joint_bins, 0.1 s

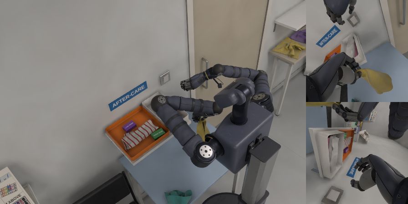R joints 62 54 -45 127 76 -50 -59, 522 -96 552, 85 22 -47, -25 97 0, 37, tips 14 21 124, 21 73 125, 4 73 125, -13 74 121, -27 75 109. L joints 112 2 -97 134 74 -100 136, 330 -30 435, 6 1 -100, -99 -10 -6, 1, tips 18 -41 123, 21 -58 125, 5 -56 124, -12 -53 122, -27 -55 109. Torso joints 881. Base. Camera -460 776 1763, 60 -37 -71, -63 -77 -13

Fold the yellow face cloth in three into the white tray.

128 128 128 128 128 128 128 98 128 128 128 128 128 128 128 128 128 128 128 128 128 128 128 142 132 134 126 140 131 121 0 128 128 128 128 128 128 128 128 128 128 128 128 128 128 128 127 128 128 128
